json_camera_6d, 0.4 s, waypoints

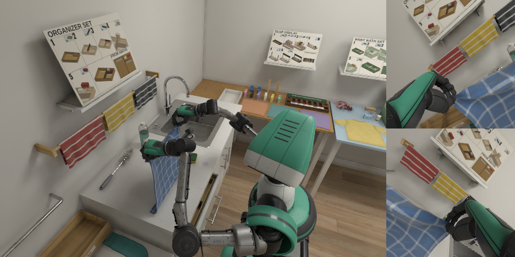R -81 -23 1165, -40 63 66, -84 -55 2, 0, tips 16 43 122, 23 56 124, 6 54 124, -10 43 56, -22 42 51. L -186 123 960, -39 64 66, 84 54 -2, 0, tips 16 -43 122, 23 -55 124, 6 -53 123, -11 -43 56, -22 -42 51. Base. Camera 1164, 1 -81 -59
{"right": {"position": [-0.081, -0.023, 1.165], "rotation": [-0.373, 0.547, -0.750, -0.838, -0.546, 0.018], "gripper": 0.000, "thumb": [0.016, 0.043, 0.122], "index": [0.023, 0.056, 0.124], "middle": [0.006, 0.054, 0.124], "ring": [-0.010, 0.043, 0.056], "little": [-0.022, 0.042, 0.051]}, "left": {"position": [-0.186, 0.123, 0.960], "rotation": [0.365, -0.547, 0.754, 0.844, 0.537, -0.019], "gripper": 0.000, "thumb": [0.016, -0.043, 0.122], "index": [0.023, -0.055, 0.124], "middle": [0.006, -0.053, 0.123], "ring": [-0.011, -0.043, 0.056], "little": [-0.022, -0.042, 0.051]}, "base": [0.000, 0.000, 0.000]}

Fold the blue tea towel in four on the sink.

{"right": {"position": [-0.062, 0.001, 1.171], "rotation": [-0.372, 0.549, -0.748, -0.853, -0.521, 0.042], "gripper": 0.000, "thumb": [0.016, 0.052, 0.119], "index": [0.022, 0.050, 0.122], "middle": [0.006, 0.049, 0.122], "ring": [-0.011, 0.043, 0.056], "little": [-0.021, 0.042, 0.051]}, "left": {"position": [-0.167, 0.147, 0.965], "rotation": [0.364, -0.549, 0.752, 0.858, 0.512, -0.042], "gripper": 0.000, "thumb": [0.017, -0.053, 0.118], "index": [0.022, -0.049, 0.122], "middle": [0.006, -0.050, 0.121], "ring": [-0.011, -0.043, 0.055], "little": [-0.022, -0.042, 0.051]}, "base": [0.000, 0.000, 0.000]}
